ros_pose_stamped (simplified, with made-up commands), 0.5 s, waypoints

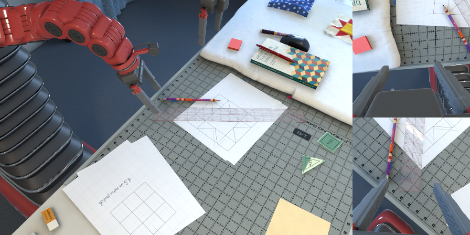R 556 173 76, 38 26 -89, 57 -82 0, 80. L 572 427 149, 0 0 -100, 0 -100 0, 80. Camera 953 -298 763, -35 51 -78, 81 58 1
right_pose: {position: {x: 0.5564, y: 0.1727, z: 0.0763}, orientation: {x: -0.926, y: -0.293, z: -0.227, w: 0.070}}
right_gripper: {position: 0.0798}
left_pose: {position: {x: 0.5718, y: 0.4270, z: 0.1493}, orientation: {x: 1.000, y: 0.000, z: -0.001, w: 0.001}}
left_gripper: {position: 0.0800}

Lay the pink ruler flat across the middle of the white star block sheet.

right_pose: {position: {x: 0.5491, y: 0.1690, z: 0.1256}, orientation: {x: -0.927, y: -0.292, z: -0.226, w: 0.069}}
left_pose: {position: {x: 0.5717, y: 0.4269, z: 0.1494}, orientation: {x: 1.000, y: 0.000, z: -0.001, w: 0.000}}
